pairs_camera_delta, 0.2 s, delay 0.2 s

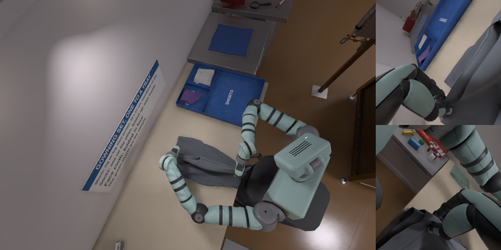R 282 274 1016, 8 41 91, -41 85 -34, 0, tips 12 27 105, 18 40 105, 3 40 106. L -71 170 1094, -9 33 94, -32 88 -34, 0, tips 12 -16 104, 16 -26 98, 5 -29 99. Base. Camera 1213, -10 -38 -92

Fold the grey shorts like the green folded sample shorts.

R: position x=-9 y=-7 z=-40 rotation rx=-1.4 ry=-0.2 rz=+1.0 thumb thumb_x=+7 thumb_y=+43 thumb_z=-26 index index_x=-4 index_y=-26 index_z=-18 middle middle_x=+2 middle_y=-16 middle_z=-10 | L: position x=-8 y=-12 z=-40 rotation rx=+1.2 ry=-3.0 rz=+1.1 thumb thumb_x=+6 thumb_y=-40 thumb_z=-18 index index_x=-2 index_y=+11 index_z=-9 middle middle_x=+1 middle_y=+4 middle_z=-3 | base forward=+0 left=+0 turn_left=+0.0
